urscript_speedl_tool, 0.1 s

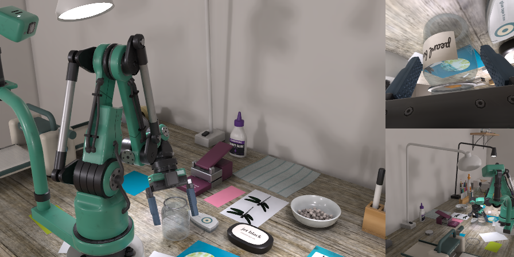R -37 506 783, 23 83 -51, 91 0 41, 76. Camera 1294, 0 37 93, 100 0 0

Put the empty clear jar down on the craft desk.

speedl(in_tool([0.005, 0.003, -0.068, 0.02, 0.06, -0.01]), a=5)
rq_move(0)
